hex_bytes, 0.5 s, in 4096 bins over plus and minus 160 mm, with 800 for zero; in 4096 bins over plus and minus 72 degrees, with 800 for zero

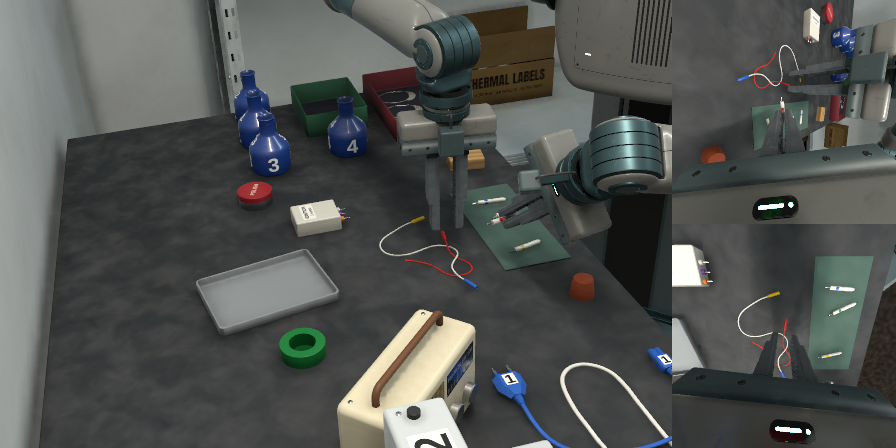R 115 641 1048, 0 100 0, 100 0 8, 22. L 198 608 990, -33 67 67, -29 -74 60, 6. Camera 1488, -4 52 85, 100 7 0

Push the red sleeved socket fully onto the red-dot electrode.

8327F7952800801807D3D800800800800800800FFF
